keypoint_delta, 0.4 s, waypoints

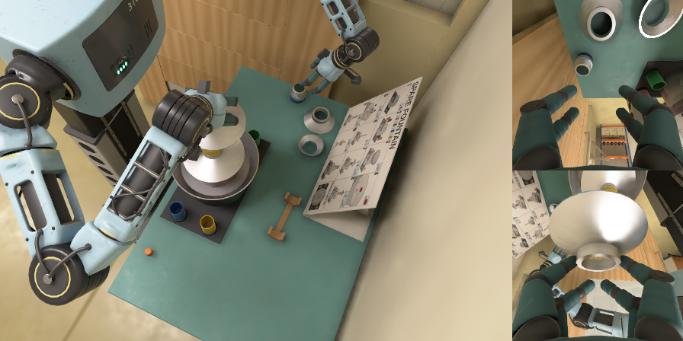R -75 681 453, 13 77 63, -98 0 21, 51, tips 19 -32 131, 19 35 131, -19 12 126, -19 -12 127. L 184 953 730, -39 89 22, -46 1 -89, 56, tips 19 36 131, 19 -36 131, -19 -36 131, -19 36 131. Base. Camera 1143, 1 91 41, 100 -1 0

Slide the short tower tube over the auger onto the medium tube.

R494557545441501521468500482t500515497i500476495m500500500r500500500 L474568555487494513506496512t500500500i500500500m500500500r500501500 B500500500
